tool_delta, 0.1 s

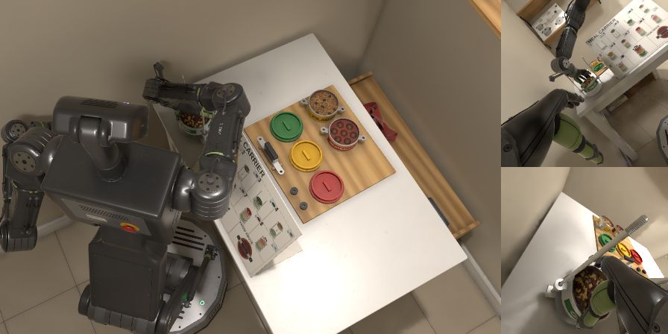R -139 1583 877, 1 100 3, 99 -1 16, 96, tips -2 -4 122, 24 128 113, 2 114 121, -17 113 117, -35 118 92. L -461 1506 725, 35 93 13, -86 37 -35, 96, tips 15 12 123, 21 -106 124, 4 -106 125, -13 -107 122, -28 -104 102. Base. Camera 1650, 4 92 39, 100 -4 0

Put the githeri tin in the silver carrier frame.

R500500520500500500499t497536500i500500500m501482503r502479504 L500500500 B500500500
